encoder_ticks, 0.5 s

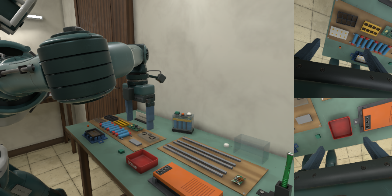R joints 111 79 -103 122 -82 94 -136, 357 -337 158, 0 0 -100, 0 -100 0, 99. L joints 111 42 -102 100 -74 89 -117, 461 182 193, 0 -1 -100, 12 -99 1, 110. Torso joints 344. Base. Camera 47 -775 347, 61 77 -21, 78 -62 -3
3315,2943,875,3441,1111,3119,496,99,3312,2528,884,3189,1204,3061,716,110,344,0,0,2048

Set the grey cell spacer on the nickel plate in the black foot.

3315,2943,875,3440,1111,3119,496,99,3282,2520,872,3177,1177,3038,712,102,344,0,0,2048
